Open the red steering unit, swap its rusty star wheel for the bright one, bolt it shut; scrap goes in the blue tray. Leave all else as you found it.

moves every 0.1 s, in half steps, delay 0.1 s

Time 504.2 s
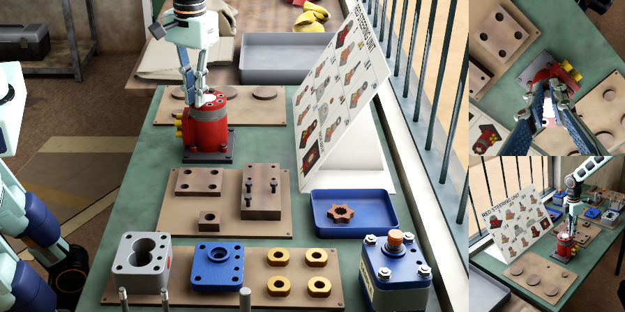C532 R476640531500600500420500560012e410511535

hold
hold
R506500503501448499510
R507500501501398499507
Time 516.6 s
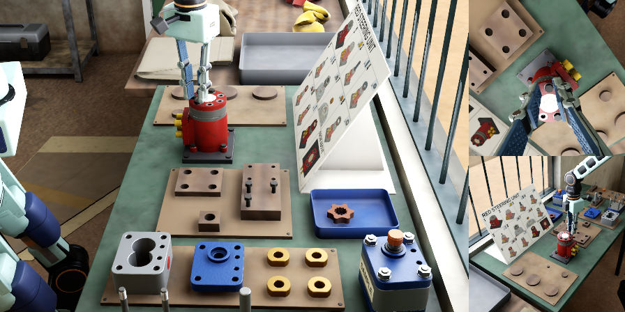C532 R478635530500600500409500542023e409509530

R538504439500444500500
R549522419500424500500
R558538404501412499500
R563548395501402499500
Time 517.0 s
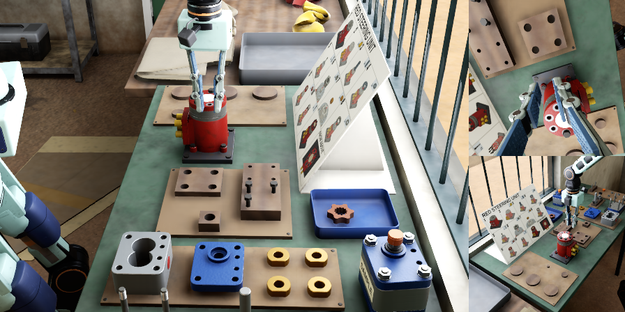C532 R489641510499600500402500481023e421513522

R566552392500400497500
R564550398500404497500
R557544405500412497500
R547538424500426497500
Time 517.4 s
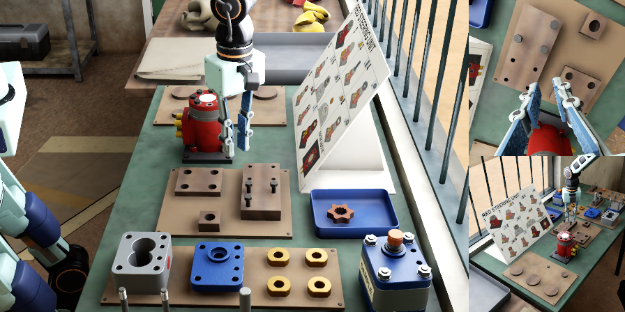C532 R501650491499600500431500428023e437522507

R531536450500450497500
R518536473500472497500
R508536488500488497500
R503532497499496499500
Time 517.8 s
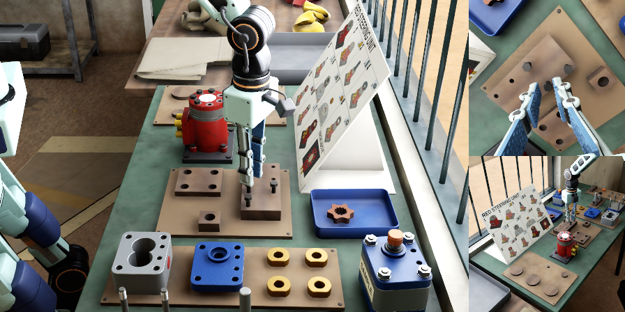C532 R506658483500600501452500412023e443529500

R500520500
hold
hold
hold
